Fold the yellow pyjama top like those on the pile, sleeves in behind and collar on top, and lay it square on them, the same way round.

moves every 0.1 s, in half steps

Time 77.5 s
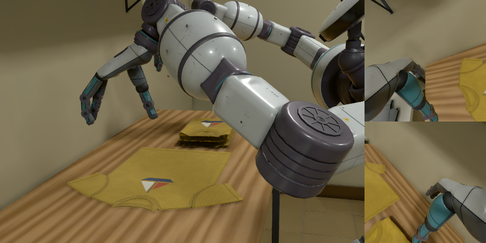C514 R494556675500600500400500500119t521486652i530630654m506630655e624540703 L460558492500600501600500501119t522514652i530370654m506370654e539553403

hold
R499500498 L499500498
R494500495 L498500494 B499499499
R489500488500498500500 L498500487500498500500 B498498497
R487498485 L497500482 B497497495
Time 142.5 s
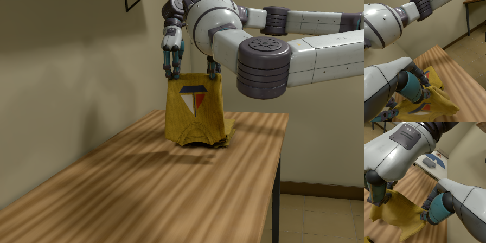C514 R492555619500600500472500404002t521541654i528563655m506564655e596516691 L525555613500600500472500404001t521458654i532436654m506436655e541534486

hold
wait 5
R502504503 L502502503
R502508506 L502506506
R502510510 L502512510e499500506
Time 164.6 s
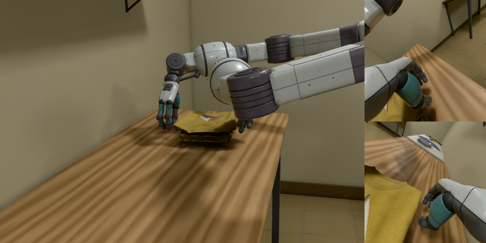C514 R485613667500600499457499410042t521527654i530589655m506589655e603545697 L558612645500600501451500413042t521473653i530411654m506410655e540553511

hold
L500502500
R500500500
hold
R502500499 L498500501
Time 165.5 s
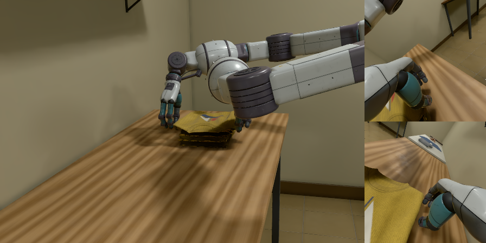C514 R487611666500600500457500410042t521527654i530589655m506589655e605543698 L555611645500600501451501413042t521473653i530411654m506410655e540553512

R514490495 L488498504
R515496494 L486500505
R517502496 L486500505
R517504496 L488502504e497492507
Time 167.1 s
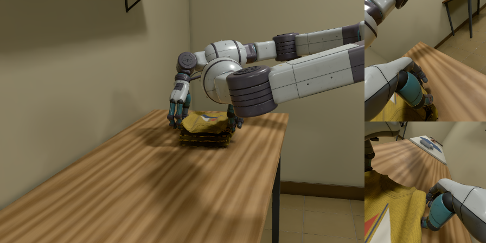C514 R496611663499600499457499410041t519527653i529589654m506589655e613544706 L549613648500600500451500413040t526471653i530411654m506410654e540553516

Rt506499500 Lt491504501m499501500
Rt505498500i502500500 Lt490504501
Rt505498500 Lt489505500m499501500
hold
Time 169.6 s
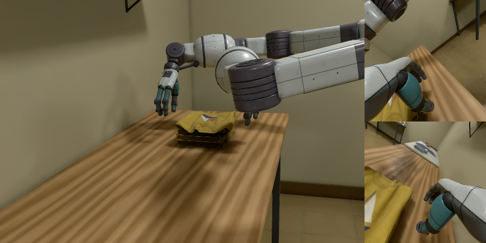C514 R484600678496600492458491410070t522513653i530603654m506603654e604540698 L563601637500600500461500408071t521488653i530397654m505397654e539546502

R513468554494500502500 L508468463500490500500
R520468559495500503500 L507466461500490500500
R524464562493500505500 L502460457499490498500e505470455
R530464567492500503500 L502460454499492498500
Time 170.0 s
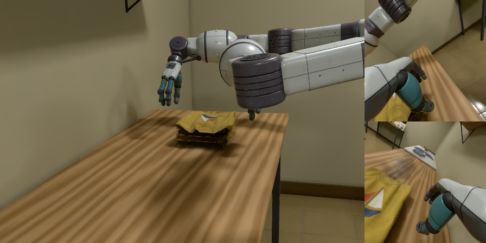C514 R487593690493599487458486410070t522513653i530603654m506603654e607538702 L564594628500600500468500405070t521488653i530397654m505397654e540541492

R535462571494500502500 L500458451500492500500
R537464574494500502500 L498460448500490500500
R538462571e523482523 L494458450499492498500
R535468561496500501500e519480521 L496464456499494498500
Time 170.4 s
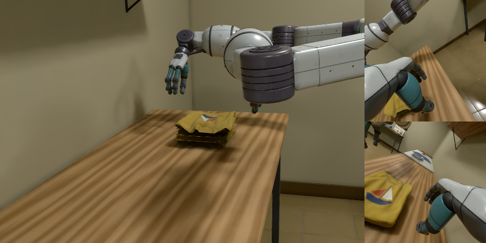C514 R495584705492598483458481411070t522513653i530603654m506603654e612536707 L564585617500600501474501403070t521488653i530397654m505397654e543536481

R527476549 L497472468500494500500
R520486535498500501500 L497482478
R509492516 L496490488
hold
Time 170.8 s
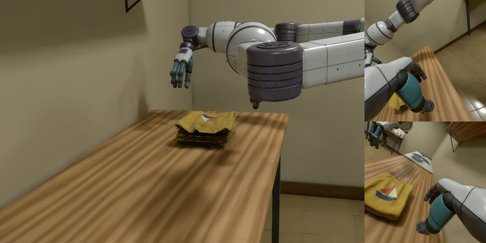C514 R500581713491598481458479412070t522513653i530603654m506603654e615534710 L563580612500600501477501403070t521488653i530397654m505397654e544534475

R499500498
hold
hold
hold
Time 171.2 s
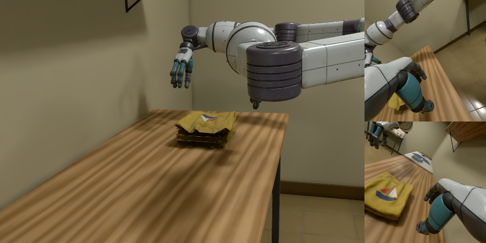C514 R499581713491598482458479411070t522513653i530603654m506603654e615534710 L563580612500600501477501403070t521488653i530397654m505397654e544534475

hold
hold
hold
hold
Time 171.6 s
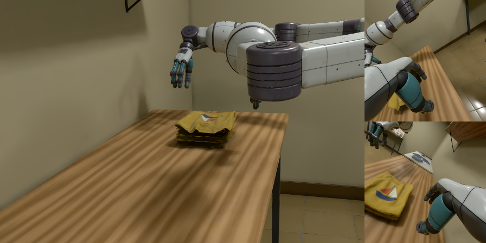C514 R499581713491598482458479411070t522513653i530603654m506603654e615534710 L563580612500600501477501403070t521488653i530397654m505397654e544534475

hold
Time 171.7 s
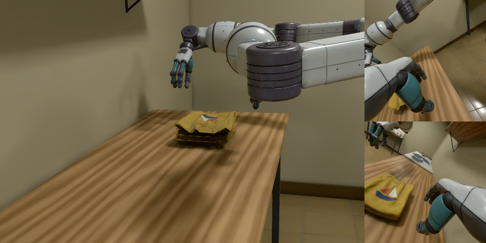C514 R499581713491598482458479411070t522513653i530603654m506603654e615534710 L563580612500600501477501403070t521488653i530397654m505397654e544534475

hold
hold
hold
hold
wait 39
done
